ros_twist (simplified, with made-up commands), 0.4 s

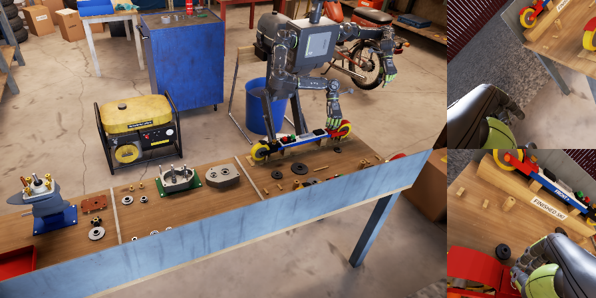R 534 -129 104, 0 1 -100, 95 -30 0, 0, tips 27 51 118, 23 56 125, 2 59 125, -13 53 122, -27 55 109. L 402 286 224, 0 -1 -100, -96 27 0, 23, tips 15 -21 125, 15 -73 126, 6 -43 74, -10 -40 66, -21 -39 59. Base. Camera 1604 -1225 1089, -71 30 -64, 37 93 1

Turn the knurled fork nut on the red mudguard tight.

right_twist: {linear: {x: 0.003, y: 0.013, z: 0.000}, angular: {x: 0.01, y: -0.02, z: 0.02}}
right_gripper: {position: 0.024}
right_thumb: {thumb_x: -0.018, thumb_y: -0.123, thumb_z: 0.056}
right_index: {index_x: 0.006, index_y: 0.081, index_z: 0.027}
right_middle: {middle_x: -0.003, middle_y: 0.057, middle_z: 0.017}
right_ring: {ring_x: 0.000, ring_y: 0.039, ring_z: -0.001}
right_little: {little_x: -0.002, little_y: 0.038, little_z: 0.000}
left_twist: {linear: {x: -0.001, y: 0.000, z: 0.001}, angular: {x: 0.00, y: 0.00, z: 0.00}}
left_gripper: {position: 0.022}
left_thumb: {thumb_x: 0.000, thumb_y: 0.000, thumb_z: 0.000}
left_index: {index_x: 0.000, index_y: 0.000, index_z: 0.000}
left_middle: {middle_x: 0.000, middle_y: 0.000, middle_z: 0.000}
left_ring: {ring_x: 0.000, ring_y: 0.000, ring_z: 0.000}
left_little: {little_x: 0.000, little_y: 0.000, little_z: 0.000}
cmd_vel: {linear: {x: 0.001, y: 0.000}, angular: {z: -0.003}}
